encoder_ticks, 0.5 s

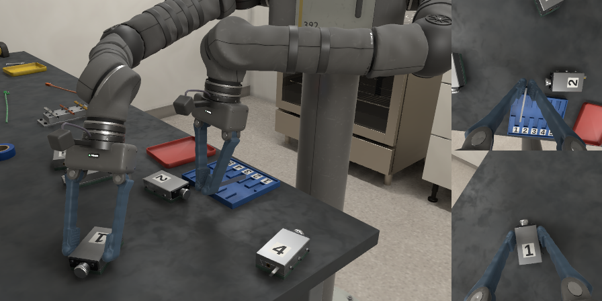R joints 64 37 -64 74 -148 81 6, 739 -284 29, 47 4 -88, 8 -100 0, 49. L joints 78 -4 -85 73 -142 99 15, 544 -166 51, 17 -13 -98, -52 -85 2, 2. Camera 1195 77 437, -87 -28 -41, -30 95 -1
2778,2474,1317,2891,360,2967,2117,49,2932,2000,1079,2880,436,3176,2220,2

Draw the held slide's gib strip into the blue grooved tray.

2773,2476,1319,2896,358,2961,2123,66,2932,2000,1079,2880,436,3176,2219,0
